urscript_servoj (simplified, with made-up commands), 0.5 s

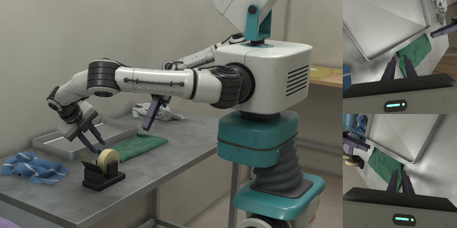R joints 96 34 -120 74 -34 51 -4, 548 -89 866, -2 63 -77, 28 -74 -61, 15. L joints 98 43 -123 70 -30 58 -14, 548 189 865, -1 -64 -77, -26 -74 62, 29. Torso joints 335. Base. Camera -536 1354 1446, 53 -80 -28, -82 -57 3
right: servoj([1.6835, 0.5893, -2.0863, 1.2870, -0.5959, 0.8900, -0.0622])
right: rq_move(225)
left: servoj([1.7083, 0.7486, -2.1539, 1.2261, -0.5194, 1.0180, -0.2491])
left: rq_move(197)
set_torso([0.335])
set_base([0.000, 0.000, 0.0000])

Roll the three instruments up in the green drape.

right: servoj([1.7660, 0.5605, -2.1179, 1.3480, -0.7010, 0.9100, -0.2135])
right: rq_move(183)
left: servoj([1.7916, 0.7479, -2.1655, 1.3277, -0.6733, 1.0129, -0.3860])
left: rq_move(183)
set_base([0.000, 0.000, -0.0004])
